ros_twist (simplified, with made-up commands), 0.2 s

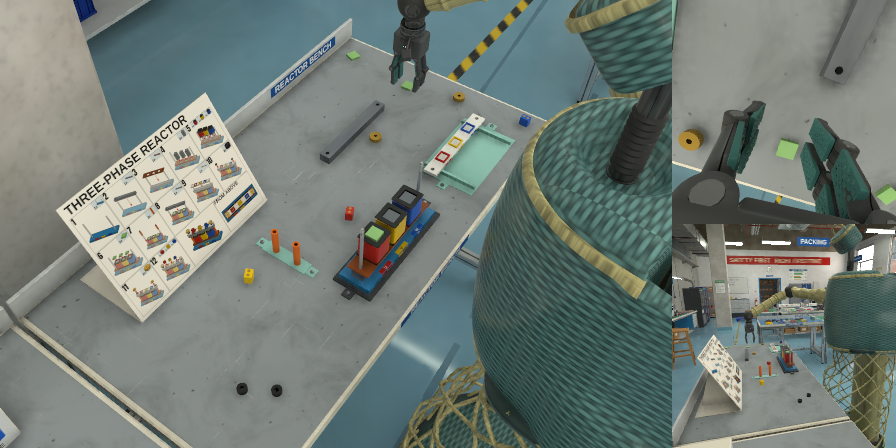R 756 -482 75, -1 0 -100, 98 19 -1, 52. Base. Camera -100 744 1253, 43 -47 -77, -74 -68 0

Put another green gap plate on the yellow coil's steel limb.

twist: {linear: {x: 0.090, y: -0.138, z: -0.063}, angular: {x: -0.01, y: 0.00, z: 0.15}}
gripper: {position: 0.052}
cmd_vel: {linear: {x: 0.000, y: 0.000}, angular: {z: 0.00}}
